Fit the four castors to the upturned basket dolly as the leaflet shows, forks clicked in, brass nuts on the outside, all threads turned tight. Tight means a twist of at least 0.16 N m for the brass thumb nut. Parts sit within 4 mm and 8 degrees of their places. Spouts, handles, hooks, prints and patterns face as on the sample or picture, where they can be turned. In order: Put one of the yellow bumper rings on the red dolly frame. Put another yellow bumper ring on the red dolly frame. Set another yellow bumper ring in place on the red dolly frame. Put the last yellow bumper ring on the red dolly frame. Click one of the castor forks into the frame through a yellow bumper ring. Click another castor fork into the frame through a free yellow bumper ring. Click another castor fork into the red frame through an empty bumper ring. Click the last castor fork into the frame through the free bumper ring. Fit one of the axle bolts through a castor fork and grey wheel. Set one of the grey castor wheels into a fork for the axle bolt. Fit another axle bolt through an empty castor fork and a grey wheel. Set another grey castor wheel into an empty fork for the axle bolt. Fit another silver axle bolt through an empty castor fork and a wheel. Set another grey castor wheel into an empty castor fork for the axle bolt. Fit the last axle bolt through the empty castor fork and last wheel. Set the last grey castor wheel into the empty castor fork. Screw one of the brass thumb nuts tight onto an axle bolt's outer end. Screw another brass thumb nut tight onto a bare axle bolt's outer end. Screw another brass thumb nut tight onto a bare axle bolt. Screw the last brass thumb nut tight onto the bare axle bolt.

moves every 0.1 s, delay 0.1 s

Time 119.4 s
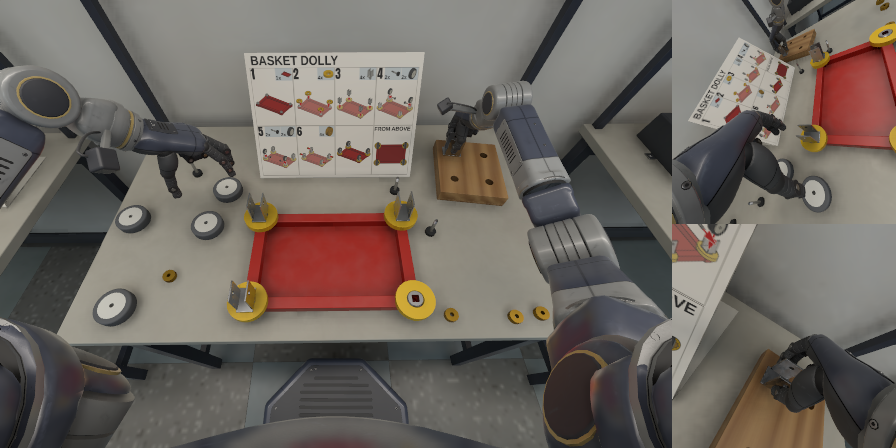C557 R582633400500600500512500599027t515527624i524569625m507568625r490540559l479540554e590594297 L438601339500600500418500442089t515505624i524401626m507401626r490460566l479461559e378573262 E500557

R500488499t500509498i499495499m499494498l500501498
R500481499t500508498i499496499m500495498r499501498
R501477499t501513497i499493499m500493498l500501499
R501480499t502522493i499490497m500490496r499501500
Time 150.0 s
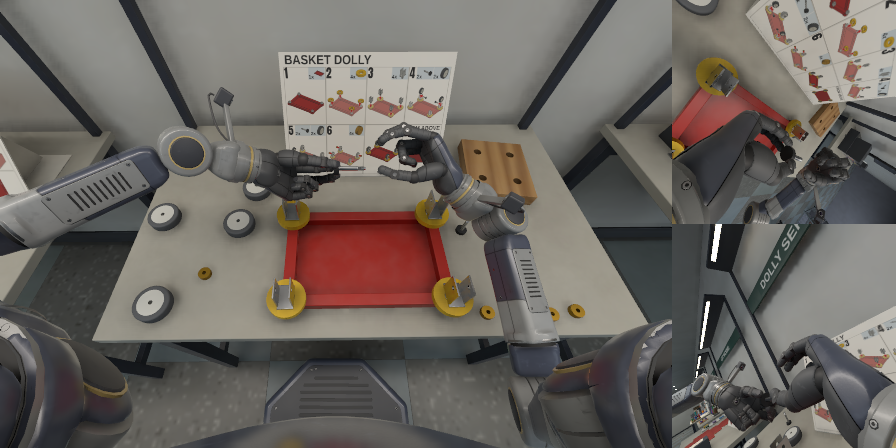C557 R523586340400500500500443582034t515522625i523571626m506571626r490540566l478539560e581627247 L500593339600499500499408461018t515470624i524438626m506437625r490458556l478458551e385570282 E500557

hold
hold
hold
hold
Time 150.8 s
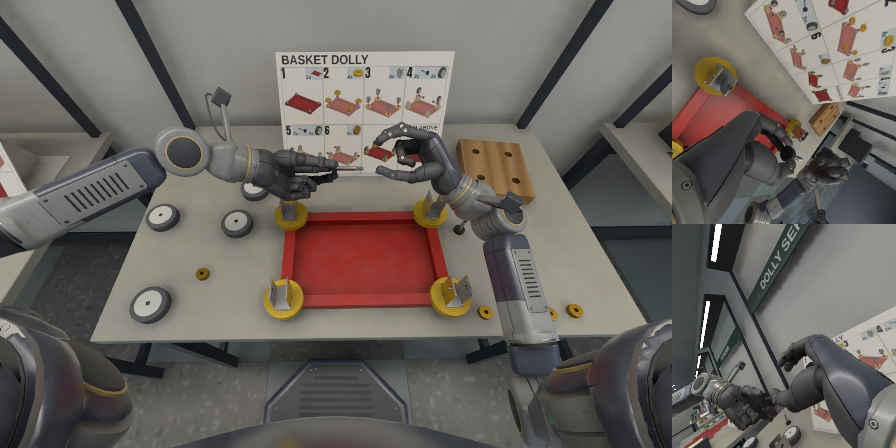C557 R521585339400501500499442582035t515522625i523571626m506571626r490540566l478539560e581627246 L498593339600499500499408460018t515470624i524438626m506437625r490458556l478458551e385570280 E500557

R482497478504500489500t500476500i500524500m500524500 L477481497509505506500
R478497473505500486500t500479499i500520499m500520499e506498490 L471476496512507508500
R475497469506499483500m500512499e512495491 L468474495513508509500
R473497468506499482500e516493494 L465477496514508509500
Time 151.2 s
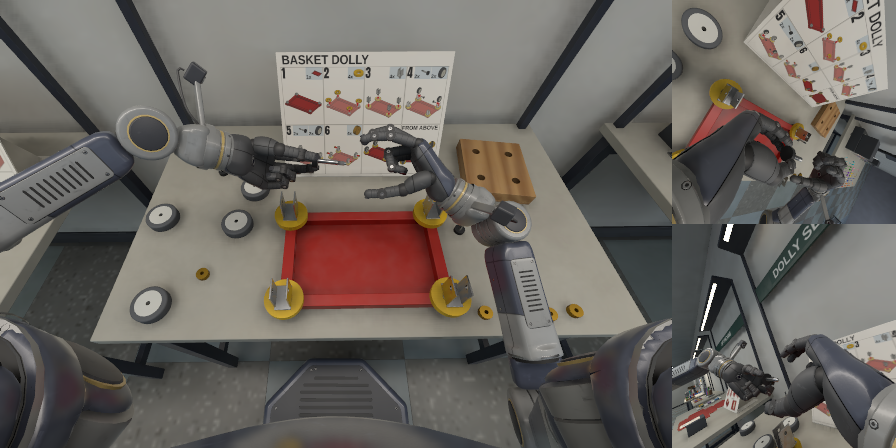C557 R514585331401516501490439578080t515500625i523595626m507595626r490540566l478539560e581627242 L489586338599509492503414448018t515470624i524438626m506437625r490458556l478458551e381567275 E500557

R472497470506500483500e521491501 L463482496514509509500
R470498475506500483500e525488513 L461488496514509509500
R467498481506499482500e523487529 L459493495514509509500
R463497488506499482500 L458496495514509509500t501481494i498513496r499499499
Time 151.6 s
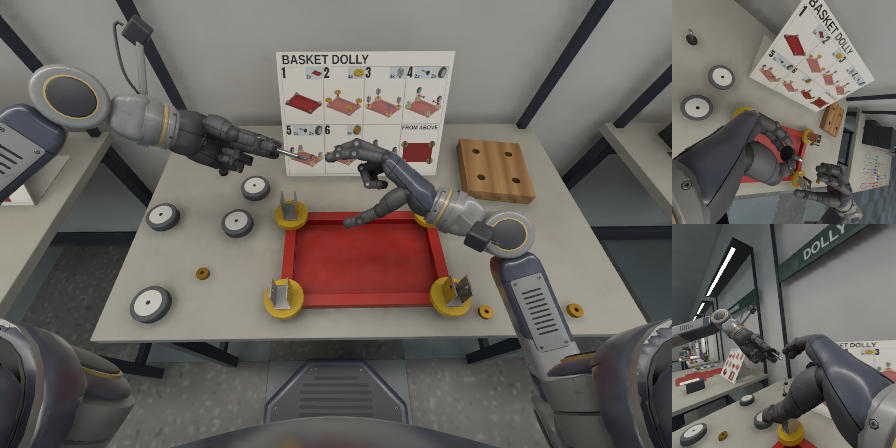C557 R502585319409542503473437573090t515494624i523599625m507599625r490540566l478539560e590623243 L472578336595525483507428431018t515470624i524438626m506437625r490458556l478458551e377565266 E500557

R461498495507500483500 L459498494514508509500e496505478
R460498499507500484500e493486566 L459498494514508509500e496504478
R459497500506500484500e484481570 L460498494514509509500e498504481
R459497500506500484500e473477569 L460498494514509509500e499505483
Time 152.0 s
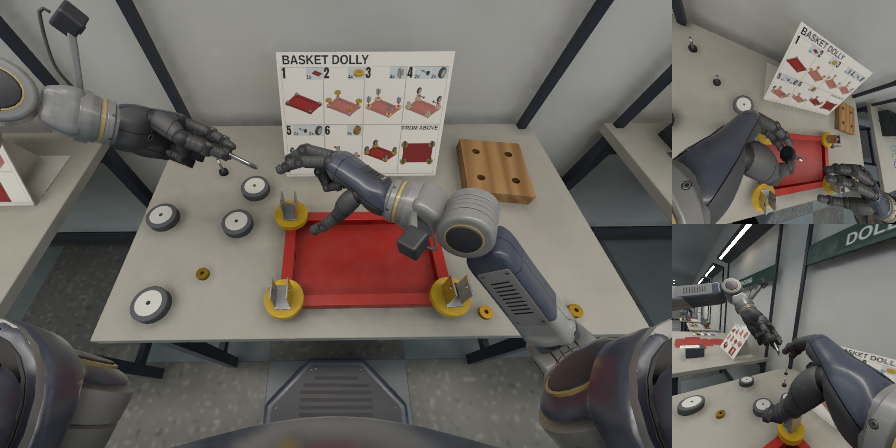C557 R486585316423564506455440566090t515494624i523599625m507599625r490540566l478539560e592617267 L453578334588542479506445417018t514470624i524438626m506437625r490457556l478458551e375567255 E500557

R458498500506500483500 L460499494514508509500e499505482
R459500501507500483500 L461503494514508509500
R462503502507500484500 L464508494514509509500
R468511505507500484500 L468516494514509509500
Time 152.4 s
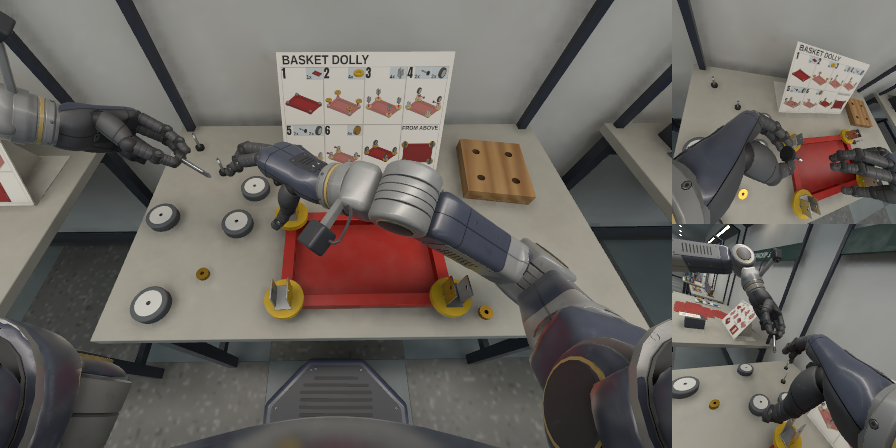C557 R468585317442580513440447561090t515494624i523599625m507599625r490540566l478539560e578605296 L435579332579558479501464407018t514470624i524438626m506437625r489457556l478458551e375570247 E500557

R473518509507500483500 L471523494514508510500t504480494
R479525513506500483500 L474528495514508510500e505518484
R482529516506500483500 L476530495514509510500
R484532517507500483500e478483511 L478528495513508509500
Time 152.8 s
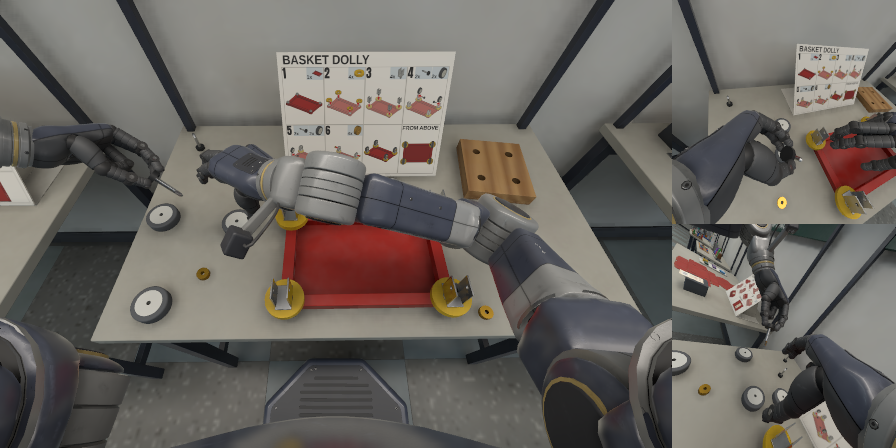C557 R457593322464591521428459556090t515494624i523599625m507599625r490540566l478539560e563594308 L421589330567572483492484402018t515471624i524438626m506437625r489457556l478458551e377578240 E500557

R484532517507499483500 L481524496511506507500
R484532517506499483500 L487517497508504505500
R484532516506500483500 L493510498505503504500
R484532516507500483500 L497504498
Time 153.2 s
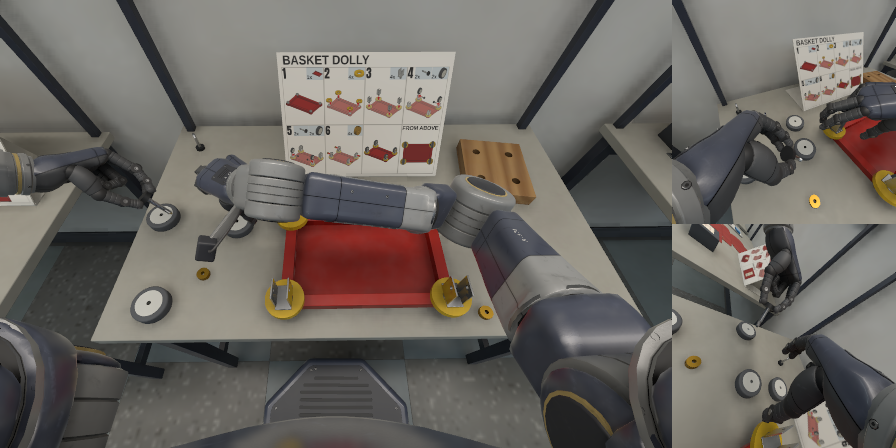C557 R450608330489595530419474552090t515494624i523599625m507599625r490540566l478539560e553588312 L412600329558581489484499401018t515471624i524438626m506437625r489457556l478458551e381586236 E500557

R484533516507500484500e467489500
R485533516506500485500
R486532515506499485500 L501499499
R489529511505499488500
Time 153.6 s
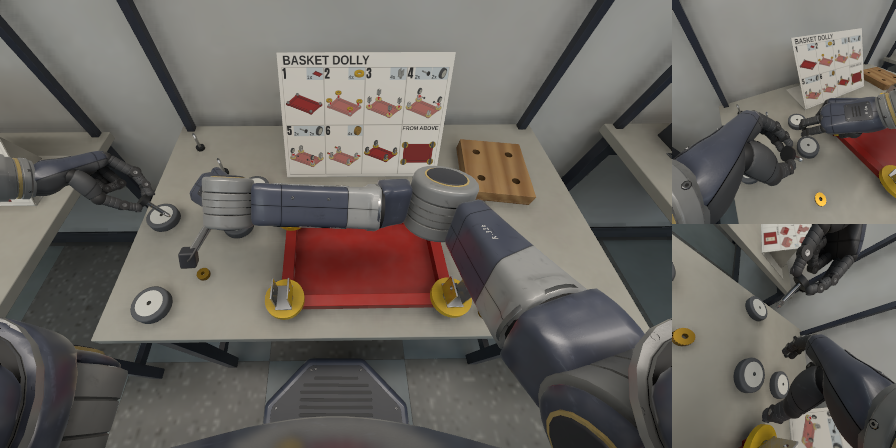C557 R444623338513591539414491551090t515494624i523599625m507599625r490540566l478539560e538583312 L411602328557582490482500402018t515471624i524438626m506437625r489457556l478458551e381587235 E500557

R493525507503500492500
R497518504502500496500
R499510501
R501504499
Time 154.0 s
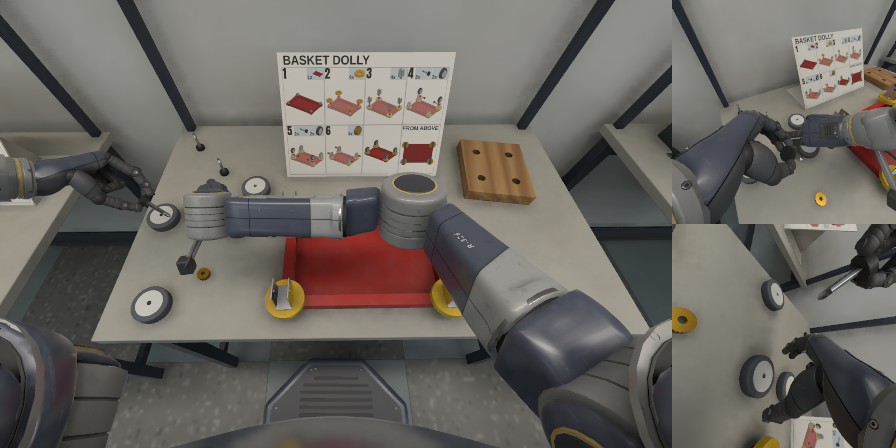C557 R440634343525587543413500550090t515494624i523599625m507599625r490540566l478539560e529584309 L411602329557582490483500402018t515471624i524438626m506437625r489457556l478458551e381587235 E500557

hold
hold
hold
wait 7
R502504499
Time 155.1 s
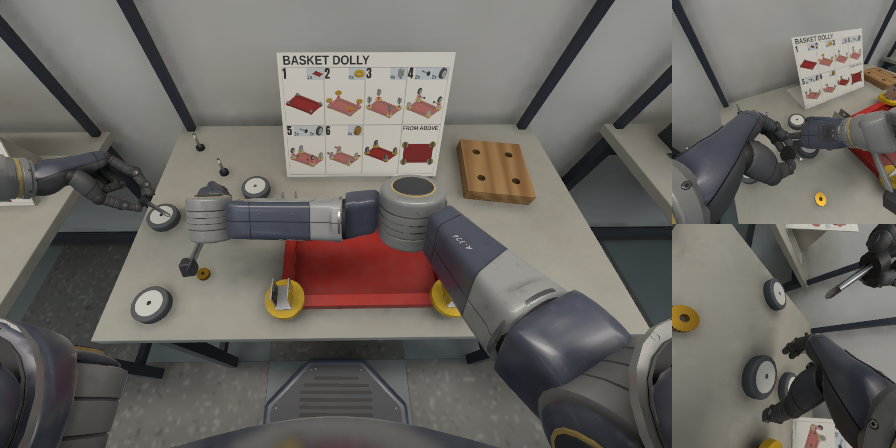C557 R440635343525586544413500550090t515494624i523599625m507599625r490540566l478539560e529585308 L411602329557582490483500402018t515471624i524438626m506437625r489457556l478458551e381587235 E500557

R502510499
R501516500
R500519500e497505497
R501517500
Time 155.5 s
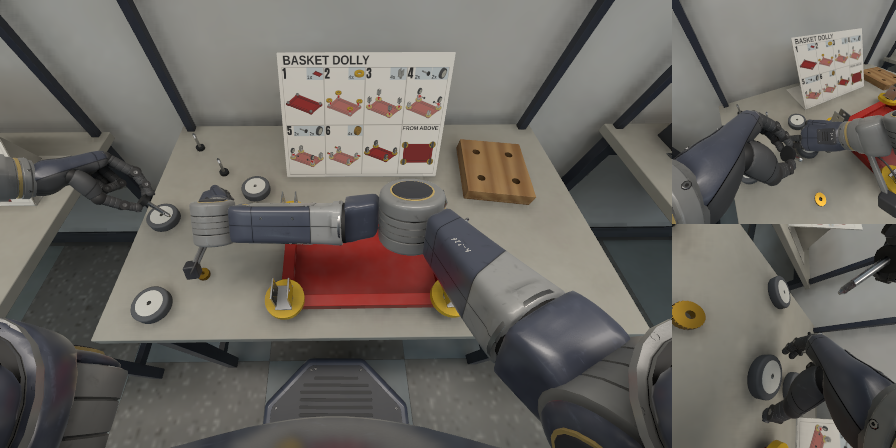C557 R440639343525586544413500550090t515494624i523599625m507599625r490540566l478539560e529587308 L411602329557582490483500402018t515471624i524438626m506437625r489457556l478458551e381587235 E500557

R501512499
R502506499
hold
hold
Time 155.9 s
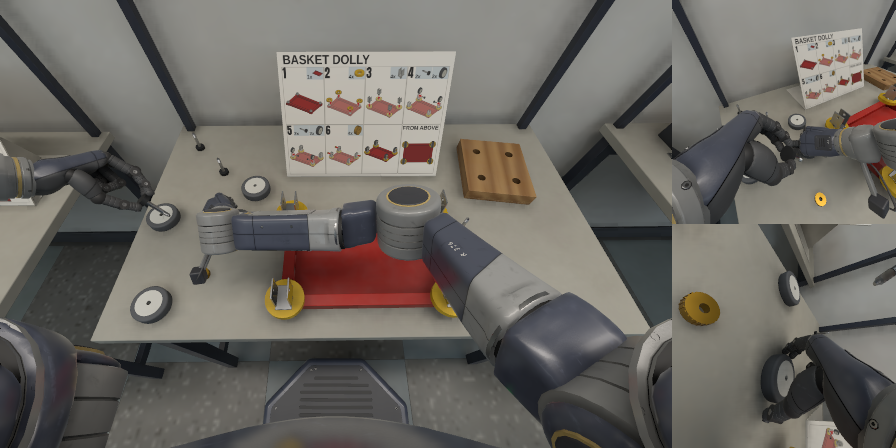C557 R441645343525586544413500550090t515494624i523599625m507599625r490540566l478539560e529588307 L411601329557582490483500402018t515471624i524438626m506437625r489457556l478458551e381587235 E500557

Rt500506500i500494500m500495500
Rm500494500
Rt500506500i500494500 Lt504480493i497513495m500508497
Rt500506500i501494500m500494500
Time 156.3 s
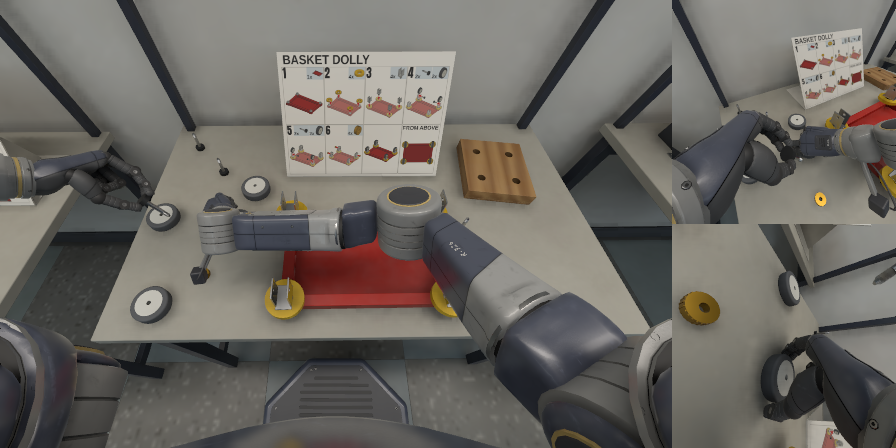C557 R441645343525586544413500550080t515499624i523594625m506594625r490540566l478539560e529588307 L411601329557582490483500402018t515471624i524438626m506437625r489457556l478458551e381587235 E500557

Rt500506500i500494500m500495500
Rt500506500i500493500m500495500
Rt500501500i500498500m500495500 Lt502486496i498510497m500505499
Rt500504500i500497500m500499500
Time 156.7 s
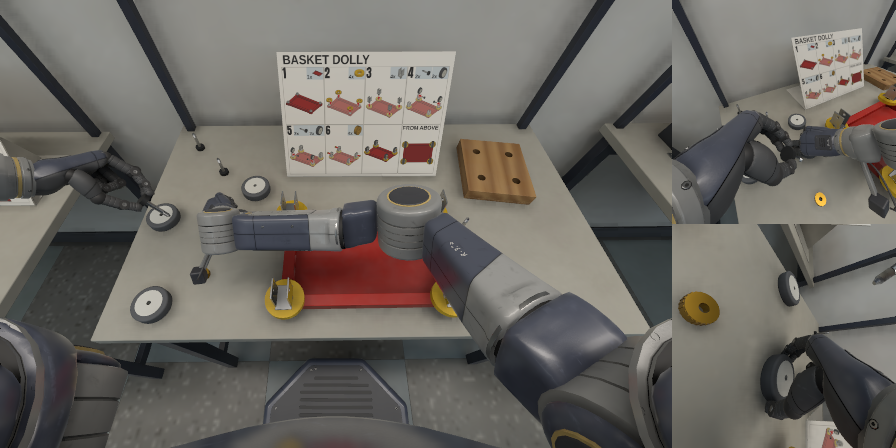C557 R441645343525586544413500550071t515504624i523590625m506590625r490540566l478539560e529588307 L411601329557582490483500402018t516471624i523438625m506437624r489457556l478458551e381587235 E500557

Rt500511501i500495501m500497500r500500498l500501498
Rt500517500i500492501m500495500r500500497l501500497
Rt501517500i500491501m500493500l501501497
Rr500500497l501501497
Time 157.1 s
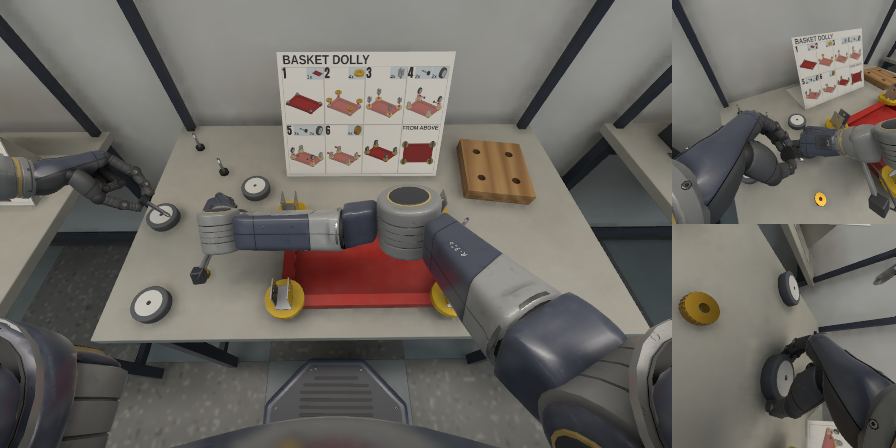C557 R441645343525586544413500550069t515505624i524590625m506589625r490540564l479539558e529588307 L411601329557582490483500402019t516471624i523438626m507437625r489457556l478458551e381587235 E500557

Rr500500497
Rl500500498
Rr500500497l500500498
R501499499
R501493499r500501497l500501498
R501486499
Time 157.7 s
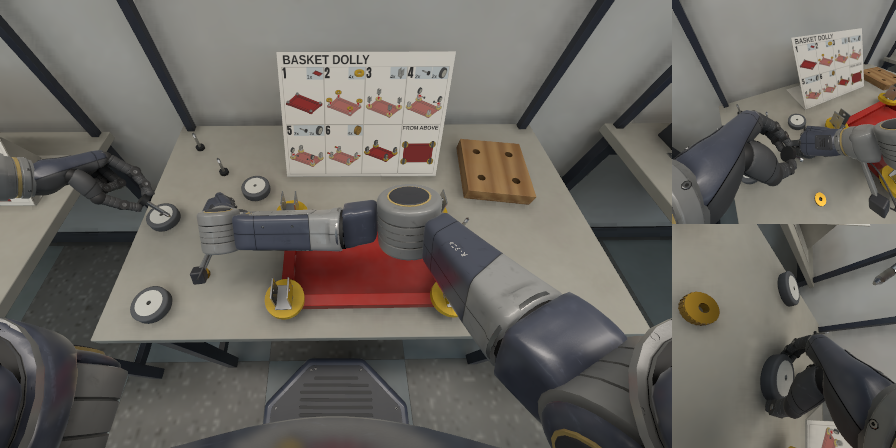C557 R441644343525587544413500550069t515505625i524589626m506589625r490540559l479540554e529588307 L411601329557582490483500402019t516471624i523438626m507437625r489457556l478458551e381587235 E500557

R500475500
R501468499i499491500r499501498l500501498
R501468499e499485506 Lt501486496
R501474499e499486505
